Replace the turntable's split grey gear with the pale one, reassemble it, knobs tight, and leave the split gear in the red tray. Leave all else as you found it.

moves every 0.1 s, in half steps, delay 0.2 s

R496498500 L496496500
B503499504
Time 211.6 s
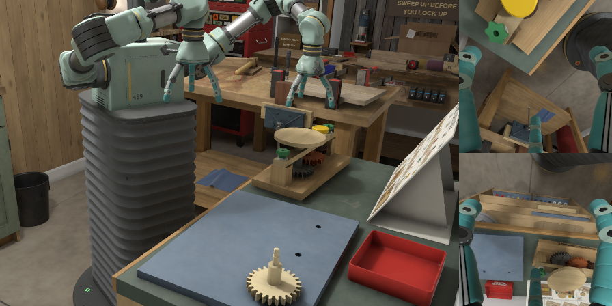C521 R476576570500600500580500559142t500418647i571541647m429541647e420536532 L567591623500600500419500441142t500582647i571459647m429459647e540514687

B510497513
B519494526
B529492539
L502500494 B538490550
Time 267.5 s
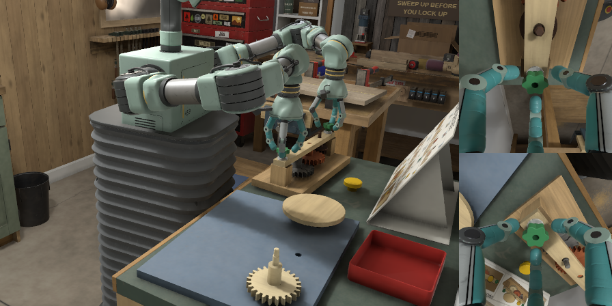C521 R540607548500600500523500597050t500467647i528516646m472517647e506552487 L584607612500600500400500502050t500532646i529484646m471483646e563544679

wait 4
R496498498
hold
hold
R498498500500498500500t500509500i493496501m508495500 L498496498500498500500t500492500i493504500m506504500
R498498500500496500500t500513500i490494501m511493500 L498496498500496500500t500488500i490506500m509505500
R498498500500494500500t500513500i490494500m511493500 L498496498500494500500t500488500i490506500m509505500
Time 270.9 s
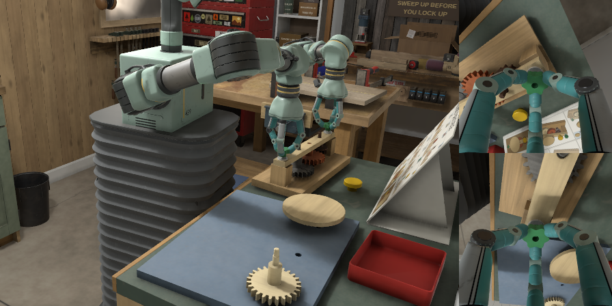C521 R540607548500600500581500442022t500481645i517510646m483510646e501535490 L584607612500600500540500592022t500518646i517491646m483490645e567562678

R496492498500352500500 L496490498500352500500
R496496498500392500500 L496490498500392500500
R498496500500438500500 L498498498500438500500
R498498500
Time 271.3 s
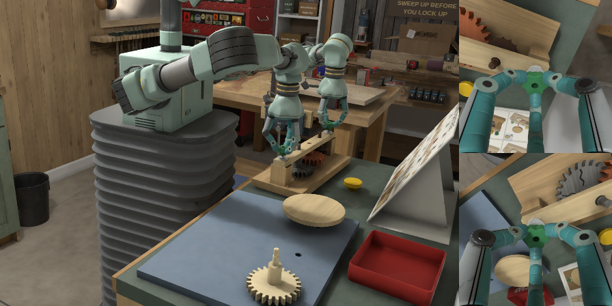C521 R540606548500600500598500518022t500482645i517510646m484510646e501533490 L584606612500600500462500592022t500518646i517490646m483490645e568566677

R498498500 L498498500
hold
hold
Rt500527483i467478473m534479472
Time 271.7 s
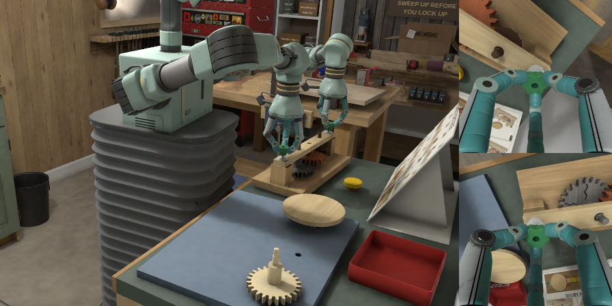C521 R540606548500600500596500529022t500482645i517510646m484510646e501533491 L584606612500600500452500588022t500518646i517490646m483490645e568566677

R506494494500514500500 L506492492500514500500
R522488488500536500500 L524486482500538500500
R540488479500564500500 L543488467500568500500
R555492471500588500500 L563498457500594500500
R565508467500602500500 L573524449500610500500
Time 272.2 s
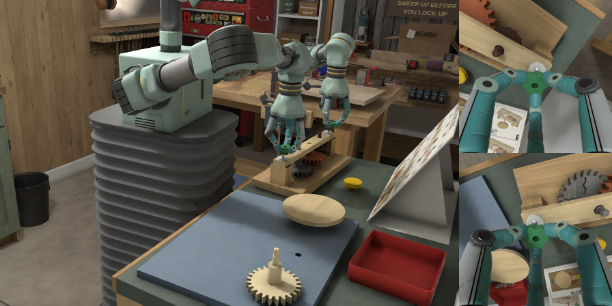C521 R543605546500600500599500513022t500482645i517510646m484510646e501533491 L587605610500600500467500594022t500518646i517490646m483490645e569564675

R569528463500608500500 L579552444500620498500
R571550463500610498500 L581576444500622498500
R571568463498612498500 L581590444498624498500
R571578465498612498500 L581596446498622498500
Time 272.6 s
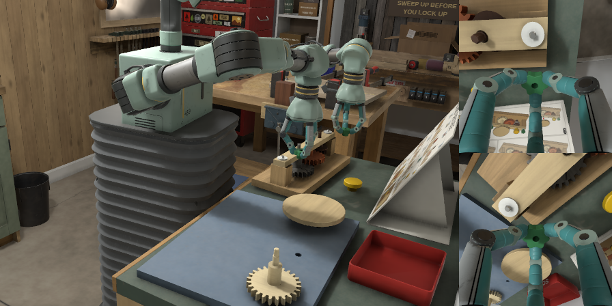C521 R554608541500600500590501457022t500481645i517509646m484510646e505537492 L600611601499600500529500596022t500518646i517490646m483490645e572563664

R571582465500612498500 L575596448498616498500
R569584465500610498500 L561590459500596498500
R565584467500604498500 L539578471500566496500
R551578473500584498500 L520558486500536498500
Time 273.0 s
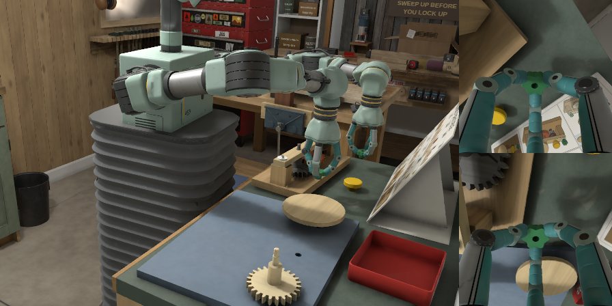C521 R567622535500600500548500412022t500481645i517509646m484510646e511548494 L613627593499600500581501559022t500518646i517490646m483490645e574568651

R532568483500554498500 L506532494i465521471m532520474
R516548492500528498500 L500512500500506498500
R504528496
hold
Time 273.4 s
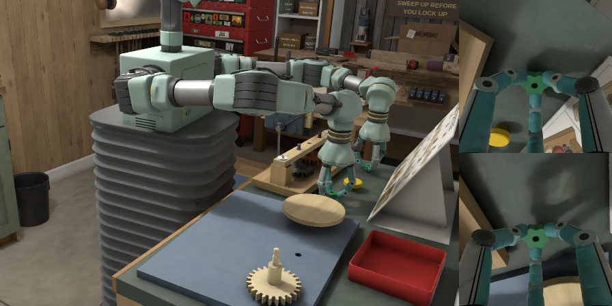C521 R574633532500600500512500401022t500481645i517509646m484510646e514557496 L616635591499600500589500545022t500518646i517490646m483490645e574572648

hold
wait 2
R498498500500502500500t500515493i481488489m519488489 Lt500485492i480512488m518511489
Rt500501500i499500500m501500500 L496498498500502500500t500499500i499500500m501500500
R498498500500504500500t500499500i501501500m499501500 L496498498500504500500t500501500i501499500m499499500
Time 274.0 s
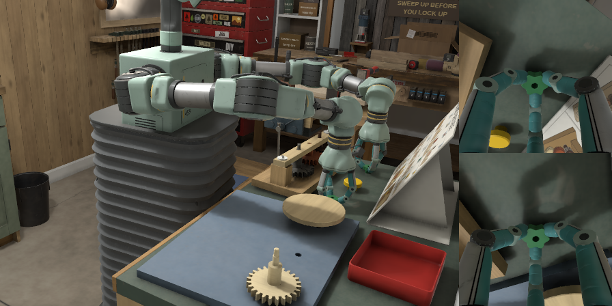C521 R574635532500600500510500401022t500481645i517509646m484510646e515559496 L616635591500600500589500545022t500518646i517490646m483490645e574572648

R496494500500504500500t500498500i502501500m498501500 L496494498t500502500i502499500m498499500
R496474500t500497499i503501499m498501499 L498474500t500503500i503499500m498499500
R494448502500506500500t500492500i507504500m493504500 L494448502500506500500t500508500i507496500m493496500
R480418508500526500500t500485500i512507500m487507500 L482420510500522500500t500515500i512493500m488493501
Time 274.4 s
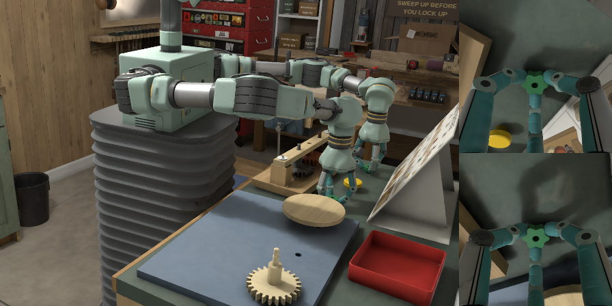C521 R574634532500600500508500400029t500478646i520511646m481511646e514558496 L616634591500600500590500544029t500522646i519488647m480489646e574571648

R462402519500550500500t500489501i509506501m489506501 L464404521500544500500t500512500i510494500m490494501
R445400529500578500500 L445400533500572500500
R431406535500596500500 L431406541500592500500m498499500
R425414538500608500500t500499500i501501500 L423414548500606500500
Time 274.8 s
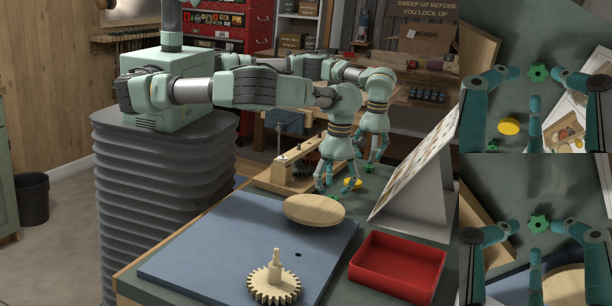C521 R571623533500600500492500400053t500465646i530517646m470517646e511549495 L613623593500600500595500530053t500535646i530483647m470483647e573562653

R421422538500614502500 L419420550500610502500
R421438538500616502500 L417434550500612502500
R421458540500618502500 L417450550500612500500
R421478538500618500500 L417468550500612500500
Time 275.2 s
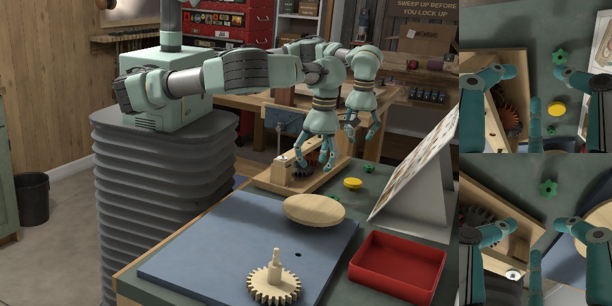C521 R559609539500600500438500422055t500464646i531518647m469518647e506542492 L601609600501600500596499473055t500536646i531482647m469482647e570553665

R423490538500616500500 L421482548500610500500
R429496533500604500500e498518488 L435498539500592502500
R439500529500590500500 L451508529502568502500
R458500519500560502500 L468510517502540502500
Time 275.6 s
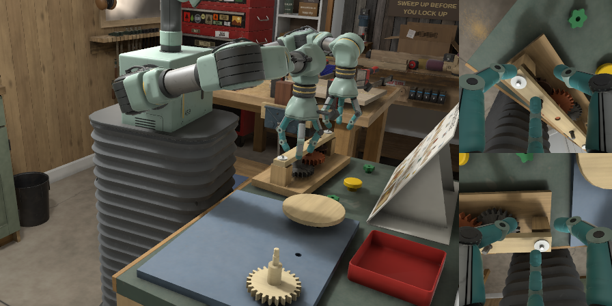C521 R547606546500600499403500475056t500464646i531518647m469518647e504542490 L589604608501600499563499422055t500536646i531482647m469482647e566549676

R476500510
hold
R494498500500504500500
hold
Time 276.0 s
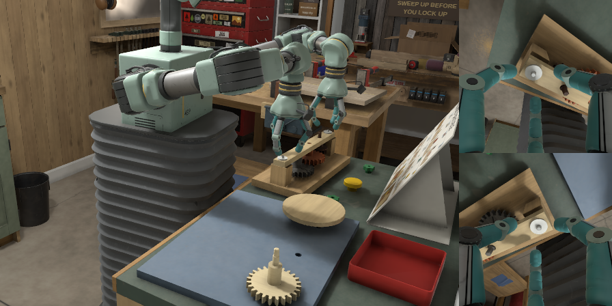C521 R541606549500600499400500508056t500464646i531518647m469518647e505543489 L584606611500600500543500410055t500536646i531482647m469482647e565549679

hold
hold
R496516498502500500500 L498516498500500498500
R496532498 L500534498
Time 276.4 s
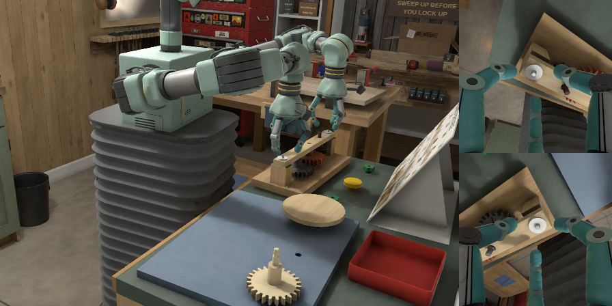C521 R541606549500600499400500509056t500464646i531518647m469518647e505543489 L584606611499600500543500410055t500536646i531482647m469482647e565549679

R496546498 L500546498500502498500
R498544498 L500542498
R498530500500500498500 L498530498
R496516500
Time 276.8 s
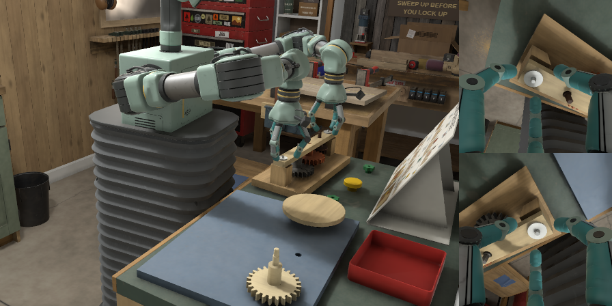C521 R541612549499600500400499509056t500464646i531518647m469518647e505548488 L584612611500600500542500409055t500536646i531482647m469482647e566553679

hold
hold
hold
Rt500504500i497498500m504498500 Lt500496500i496502500m504502500
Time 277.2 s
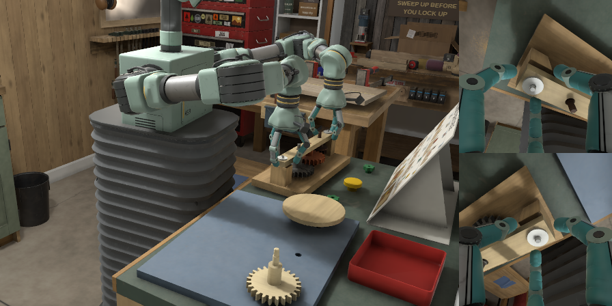C521 R540614549500600500400500509056t500464646i531518647m469518647e506549488 L584614611500600500542500409055t500536646i531482647m469482647e566554679

Rt500511500i490494500m511494500 Lt500489500i490506500m510506500
Rt500511500i490494500 Lt500489500i490506500m510506500
Rt500502500i497498499m503498499 Lt500498500i497502499m503502499
Rt500504498i494496497m506496497 Lt500498498i496503497m506504497
Rt500508496i490494495m511493494 Lt500496498i494504497m508505496
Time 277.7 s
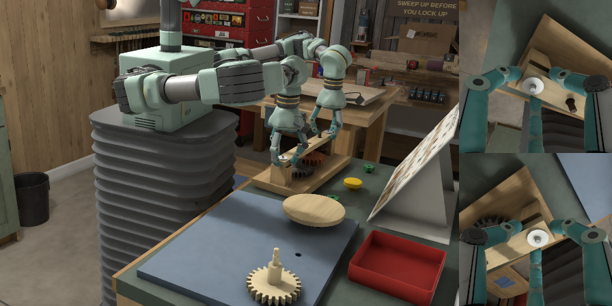C521 R541614549500600500400500509041t500472647i524514647m476515647e506549488 L584614611500600500542500409040t500528647i524486647m475485647e566554679

R498494498t500509497i489494496m511492495 L496494500t500495498i493504497
R498480498 L496478498t500495498i492504497m508505496
R498460500 L496460498t500494498i491504497m509506496
R496446500t500508497 L496444498t500493497m509507496
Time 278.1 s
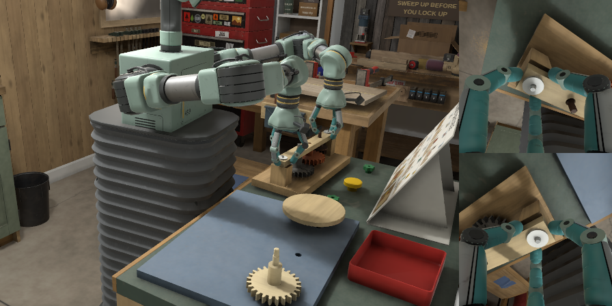C521 R541614549500600500400500509038t500473646i523513646m477514646e506549488 L584614611500600500542500409039t500528646i524487646m477486646e566554679

R494438498 L496438496i491505497
R488436488 L490434488
R479436474 L479436474t500494498
R463452449 L461450449
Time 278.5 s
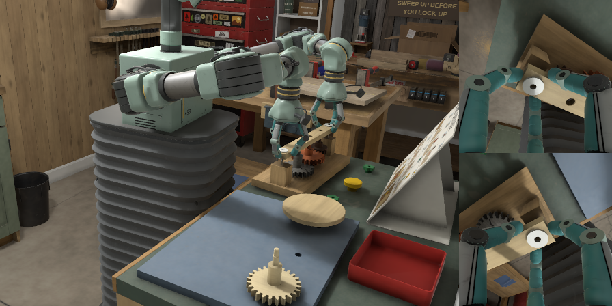C521 R540606548500600500400500509038t500473646i523514646m477514646e504543488 L584606611500600500542500409038t500527645i523487646m477486646e565549678

R444470425 L444468425
R432488407 L430488405
R426500397 L424498396
R424506396 L422506394
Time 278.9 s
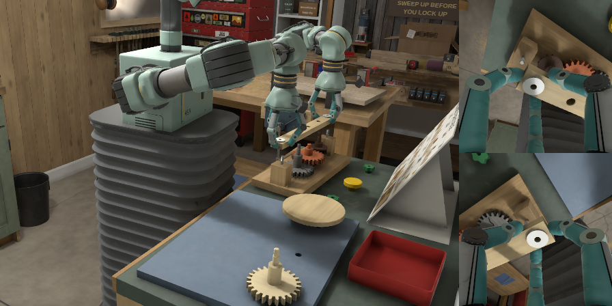C521 R535599540500600500400500509038t500473646i523513646m477514646e493540480 L578599603501600500542500409038t500527645i523487646m477486646e567545670

R424510396 L422508394
R422510396m509491496 L422508396m508508497
R422510396 L422508396
R422510396 L422506396
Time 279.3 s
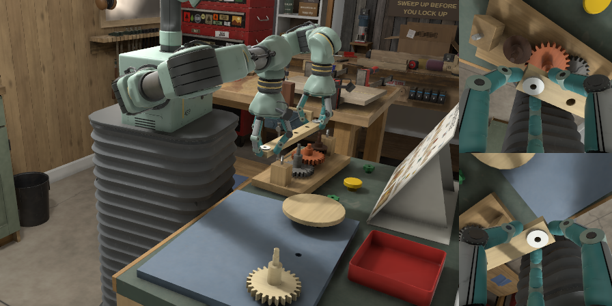C521 R523600523500600500400500509038t500473646i523514646m477514646e476542468 L567600585501600501542500409038t500527645i523487646m477486646e570545653

R422510396 L422508396
R424510396 L424508396
R424508398 L424508396
R424508398 L424508396
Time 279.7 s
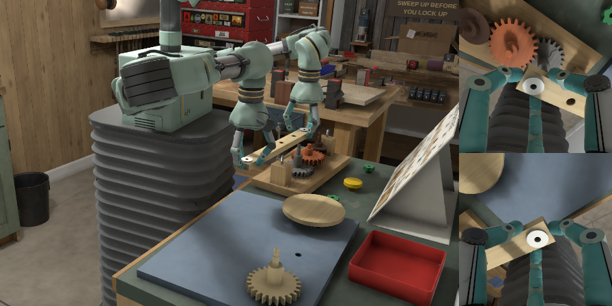C521 R511602506501600500400500509038t500473646i523513646m477514646e454547460 L554602568501600501542500409038t500527645i523487646m477486646e569545634

R424510398 L424508396
R424510398 L424510398
R424514400 L424514398
R428530405 L428530403t500493498m507509496
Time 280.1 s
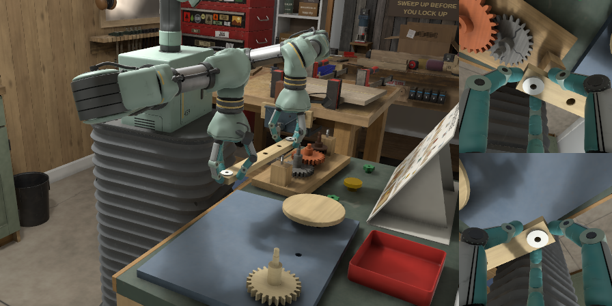C521 R499604489501600501400501509038t500473646i523513646m477514646e434554457 L543604551501600501542500409038t500527645i523487646m477486646e565546615

R434550411 L434548411e458546399
R442572423 L442570423
R449588433 L449586433
R457594447t500508497m508490496 L459594443
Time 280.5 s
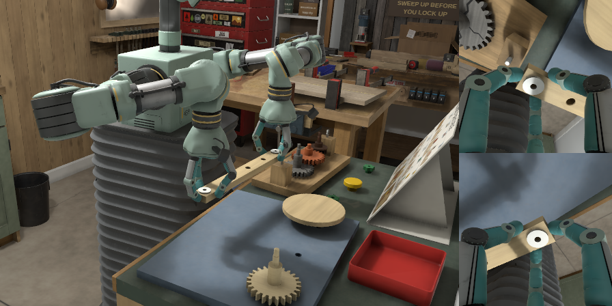C521 R488609473501600501400501509038t500473646i523513646m477514646e418563458 L531609535501600501542500409038t500528646i523487646m477487646e558552598

R463594457 L465594455
R475582472 L475582470
R486568488 L486568484498500500500
R494544498 L494542496
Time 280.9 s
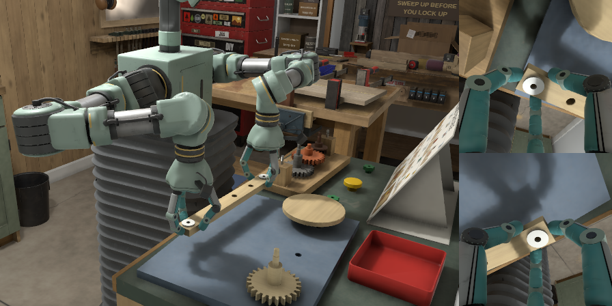C521 R481626463500600501400500509038t500473646i523513646m477514646e410570460 L524626525500600501542500409038t500528646i523487646m477487646e553562589

hold
L500506502
hold
hold
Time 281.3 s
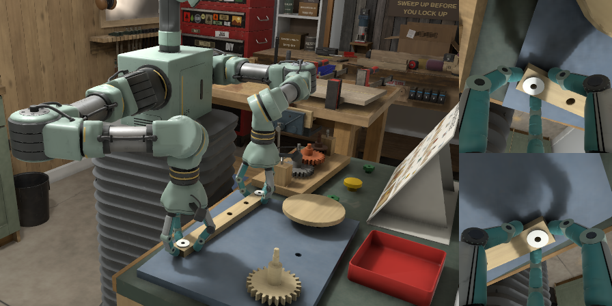C521 R480632462500600500400500509038t500473646i523514646m477514646e409571460 L524631524500600500542500409038t500528646i523487646m477487646e553566588

hold
R500500504500498500500t500504498i495497498m504495498 Lt500497499i496502498m503505498
Rt500500501i500500501m501500500 L500496502498502500500t500501500i499500500m500501500
R500500504500496500500t500499500i501501500m499501500 L500496502500504500500t500502500i501499500m499499500
Rt500497500i502501500m498501500 Lt500503500i502499500m498499500
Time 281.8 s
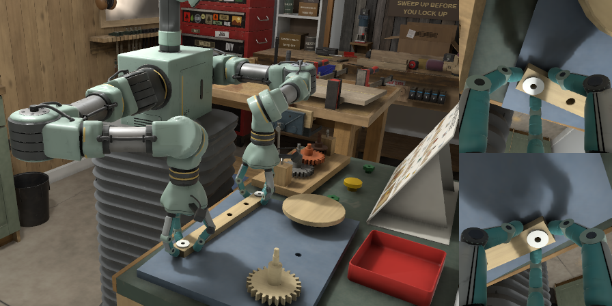C521 R480632462500600500400500508039t500472646i524514646m477514646e409571460 L523632524500600500542500409039t500528646i524487646m476486646e553566588

R498500504500496500500t500496500i503501500m496501500 L502496504500504500500t500503500i503499500m496499500
R498494504500496500500t500493500i506503500m493503500 L502494504t500506500i506497500m493497500
R498470504i508504500 L502470506i506497500
R500442504i507504500m495502500 L502442506500502500500i504497500
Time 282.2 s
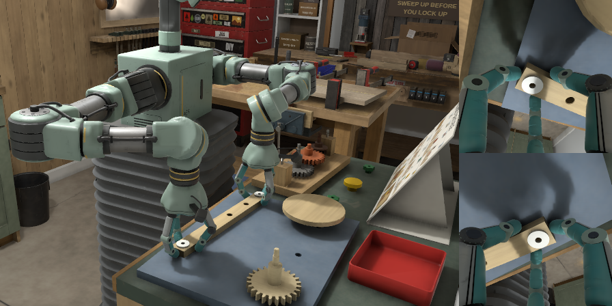C521 R480632462500600500400500507045t500469646i526515646m474516646e409571460 L523631524500600500540500408046t500532646i527485646m473485646e553566588

R506412512i503502500 L510412518500506500500t500502500
R513400528 L519394534500512500500
R529412561i499500500 L535390557500522500500
R544436593e568446487 L550398577500530500500t500500501
